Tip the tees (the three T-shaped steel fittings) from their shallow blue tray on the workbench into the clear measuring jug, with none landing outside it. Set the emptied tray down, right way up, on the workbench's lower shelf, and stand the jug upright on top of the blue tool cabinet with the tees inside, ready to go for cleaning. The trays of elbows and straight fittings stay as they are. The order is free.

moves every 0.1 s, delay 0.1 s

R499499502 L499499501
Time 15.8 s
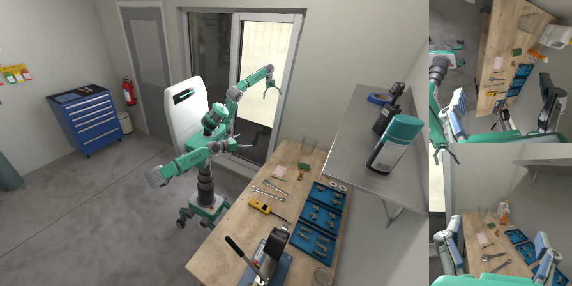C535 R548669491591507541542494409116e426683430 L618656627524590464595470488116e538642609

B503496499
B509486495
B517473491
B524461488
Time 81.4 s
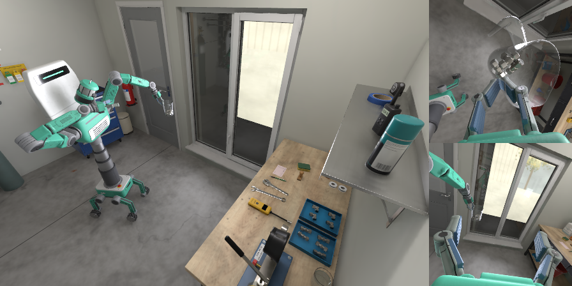C535 R312652590563507577578494437116e229665481 L358721737539592499592461498005e277637688

B501512512
B502518519
B502525527
B502532534
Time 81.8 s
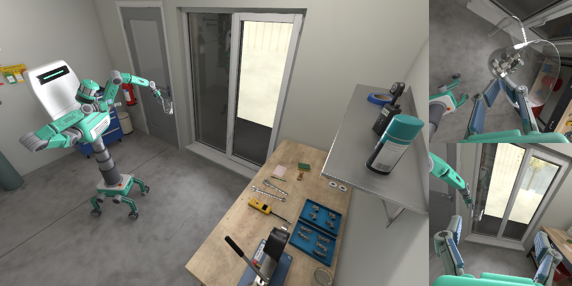C535 R314652596560507580580494440116e235665487 L355720745539592501592461501005e276637695

B502538541
B502543546
B502547552
B502552558
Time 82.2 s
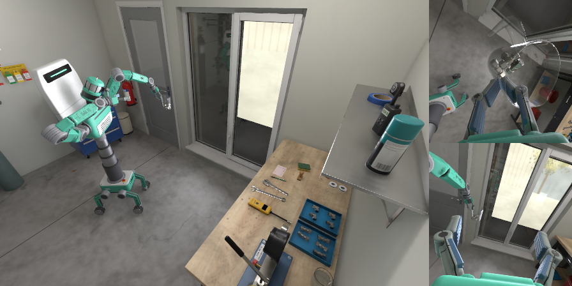C535 R320652626550507586586494450116e254663507 L342721778539592506591461512005e269637719

B502556562
B502561567
B502564571
B502568574
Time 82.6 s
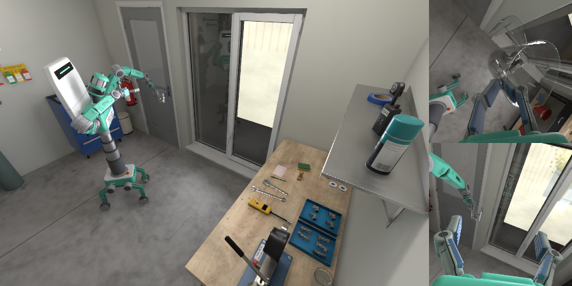C535 R321652669533507594594494467116e279664540 L315721823537592513587461529005e254637751

B502570576
B502572578
L497496499 B501572579
B501573580
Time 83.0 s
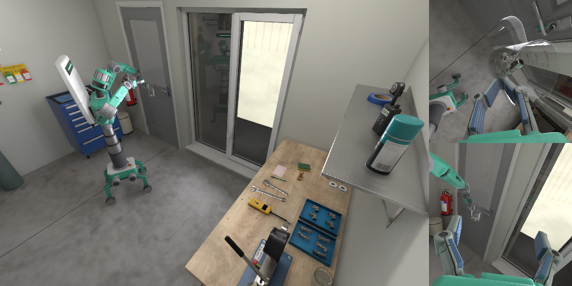C535 R311652723511507599599494489116e300664587 L270721872533592521579461548005e228637787

B501573580
B502573580
B502571578
B501569575
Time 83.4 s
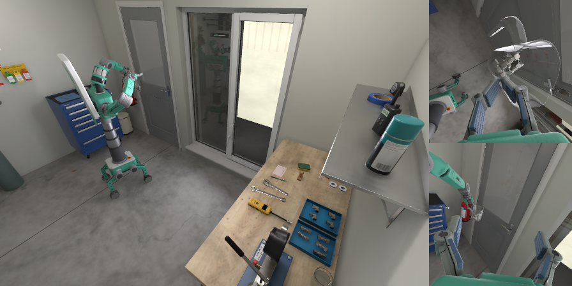C535 R288652775487507599599494513116e310665640 L212721909527592528565461566005e192637816

B501566572
B502563570
B502560566
B502556561
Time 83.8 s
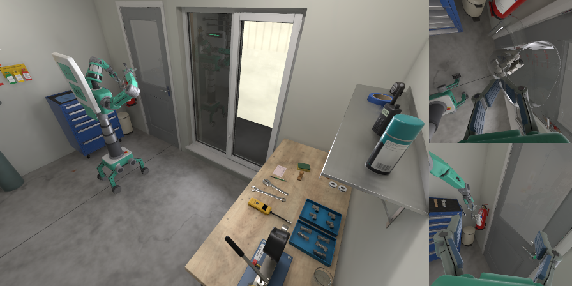C535 R256652817465507594593494535116e308665690 L152721931520592533548461578005e154636835

B502551556
B502546551
B502540545
B502535538
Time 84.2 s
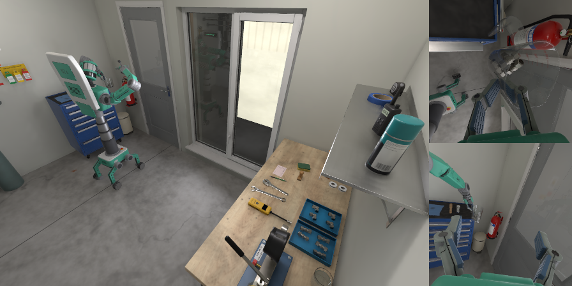C535 R224652844450507586586494551116e299665727 L103721939515592536534461586005e122637844

B502529532
B501523525
B501516518
B501510511
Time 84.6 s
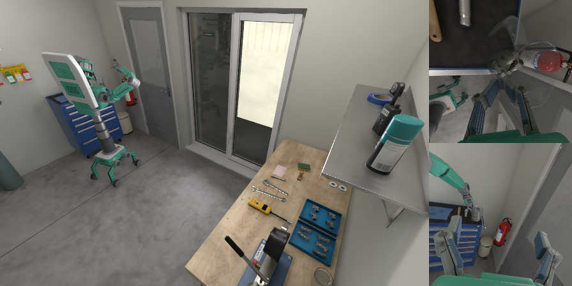C535 R205652857442507581581494559116e291666748 L075721939511592537525461589005e103637847

hold
hold
hold
hold
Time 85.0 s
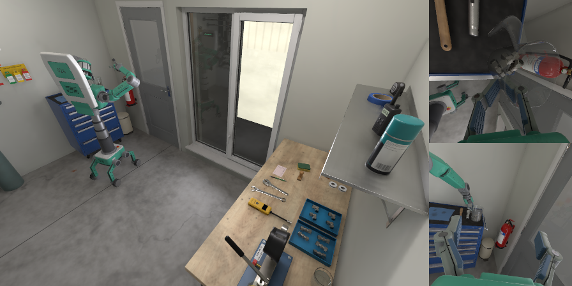C535 R201652859440507580579494560116e289666752 L069721938510592538524461589005e099637847

hold
hold
hold
hold
